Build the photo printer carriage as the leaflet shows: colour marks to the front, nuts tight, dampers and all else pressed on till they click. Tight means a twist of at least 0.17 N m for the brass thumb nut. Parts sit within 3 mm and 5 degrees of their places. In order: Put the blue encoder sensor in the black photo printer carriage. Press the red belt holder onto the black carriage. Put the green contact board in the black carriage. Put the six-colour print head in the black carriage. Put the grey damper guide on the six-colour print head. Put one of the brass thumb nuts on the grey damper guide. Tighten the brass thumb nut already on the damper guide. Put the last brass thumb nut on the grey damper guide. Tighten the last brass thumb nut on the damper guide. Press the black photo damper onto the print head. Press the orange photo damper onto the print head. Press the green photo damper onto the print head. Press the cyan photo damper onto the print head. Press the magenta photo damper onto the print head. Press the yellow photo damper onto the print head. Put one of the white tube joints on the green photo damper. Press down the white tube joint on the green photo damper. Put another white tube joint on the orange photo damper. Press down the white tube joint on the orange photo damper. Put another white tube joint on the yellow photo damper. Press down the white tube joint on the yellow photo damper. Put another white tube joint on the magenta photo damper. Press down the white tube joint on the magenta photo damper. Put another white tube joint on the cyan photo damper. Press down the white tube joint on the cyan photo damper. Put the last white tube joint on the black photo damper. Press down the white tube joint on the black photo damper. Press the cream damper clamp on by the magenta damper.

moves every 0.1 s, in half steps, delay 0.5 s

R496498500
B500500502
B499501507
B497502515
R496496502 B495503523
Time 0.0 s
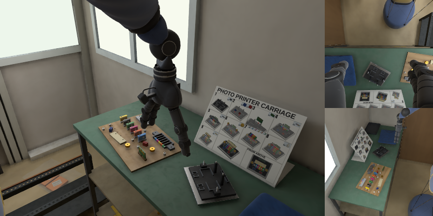C528 R501600402500600500438500579152t500408677i515590678m485590678e466473303

B494505530
B492506537
B491506543
B490507551
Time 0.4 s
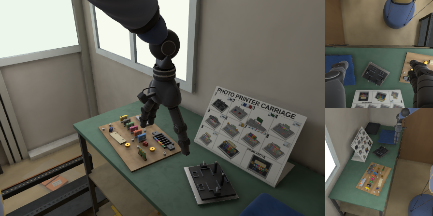C528 R500600404500600500437500578152t500408677i515590678m485590678e467473304

B488508556
B487508561
B486509567
B485510571
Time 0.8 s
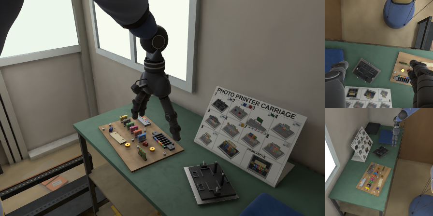C528 R492600421500600500430500571152t500408677i515590678m485590678e469473316

B484510575
B484510578
B484511580
B483511582
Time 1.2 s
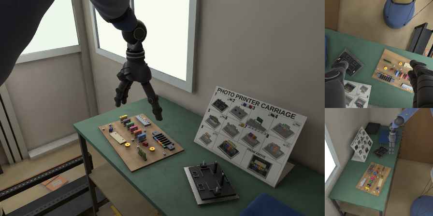C528 R475600448500600500418500558152t500408677i515590678m485590678e470473339

B482511583
B482511583
B483511582
B483511582
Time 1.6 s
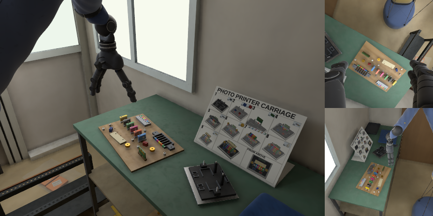C528 R445600478500600500407500538152t500408677i515590678m485590678e465473370

B483511580
B484510578
B484510575
B485510571
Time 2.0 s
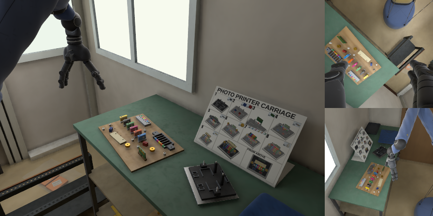C528 R405600502500600500401500513152t500408677i515590678m485590678e452473402

B486509566
B487508562
B488508557
B490507550
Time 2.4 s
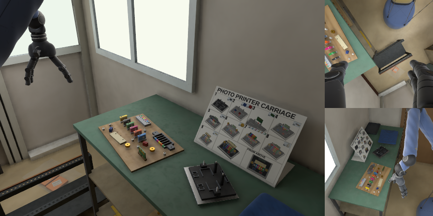C528 R363600515500600500401500489152t500408677i515590678m485590678e432473430

B491506544
B492505537
B494504530
B496503522
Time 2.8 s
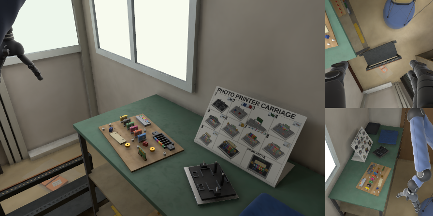C528 R327600517501600500405500469152t500408677i515590678m485590678e410473449

B497502515
B498501508
hold
hold
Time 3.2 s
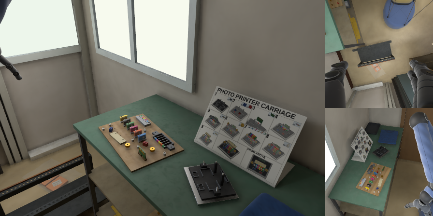C528 R303600515501600500409500458152t500408677i515590678m485590678e394473458

hold
hold
R522504499500498500500t500505500i500495500m500495500e532524513
R548510501500496500500t500512500i500488500m500488500e562544518
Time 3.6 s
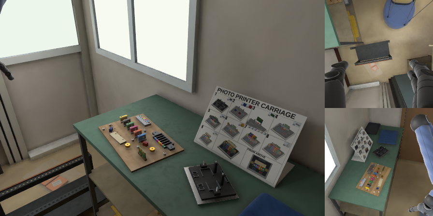C528 R296600514500600500411500454152t500408677i515590678m485590678e388473461

R570518504500492500500t500511500i500489500m500489500e572546508
R586522506500490500500t500510499i500490499m500490499
R598528507500488500500t500507499i500490499m500490499
R610534507500486498500t500506500i500489500m500489500
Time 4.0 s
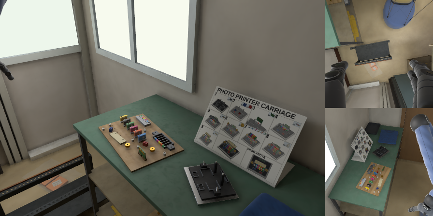C528 R297600514500600500411500454152t500408677i515590678m485590678e388473461

R614538507500484498500t500506500i500488500m500488500
R618540509500484498500t500507500i500488500m500488500
R618542509500484498500t500508500i500488500m500488500e575542470
R618544509502484498500t500508500i500488500m500488500e565534464
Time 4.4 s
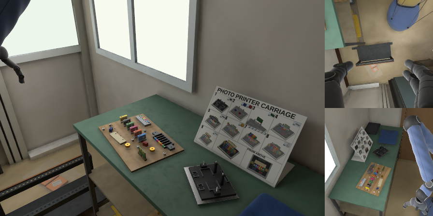C528 R314605516499600500414499449130t500423677i515575678m485575678e403482462

R616544507502484498500t500508500i500488500m500488500e561536464
R616546507500484498500t500509500i500488500m500488500
R616546509500484498500t500509500i500488500m500488500
R616548511500484496500t500510500i500488500m500488500
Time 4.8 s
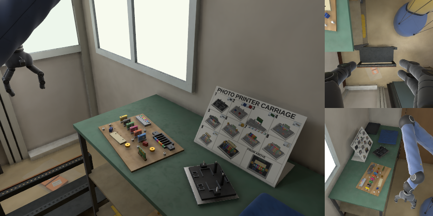C528 R340614518498600499421498439107t500431677i515560678m485560678e422492456

R616550509502484496500t500510500i500488500m500488500
R614550509502484496500t500512500i500488500m500488500
R614552509500484498500t500512500i500489500m500489500e527520477
R614554509500484498500t500512500i500495500m500495500
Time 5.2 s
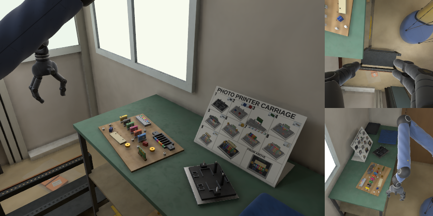C528 R365625520497600498429497429082t500442677i515546678m485546678e437501447

R612556509500484496500t500512500i500497500m500497500
R608560509502484496500t500512500
R596558507502486498500t500504499i500494499m500494499
R586556504502488498500t500503500i500499500m500499500
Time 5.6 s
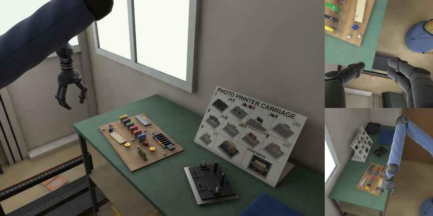C528 R390636523498600498439497421054t500455677i515531678m485531678e448510440

R568552504502490498500t500506499i500497499m500497499
R550550503500492498500t500512497i500493498m500493498
R528544501t500501500i500502500m500502500
R512536498502498498500i500504501m500504501
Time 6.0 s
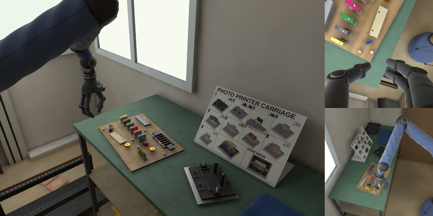C528 R414650525498600497449496414035t500470677i515527678m485527678e452514437

R504518498
R500502498
hold
hold
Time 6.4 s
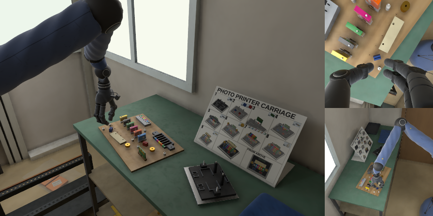C528 R427662527498600496455496411021t500478675i515521677m485521677e454519438

hold
hold
hold
R496494496
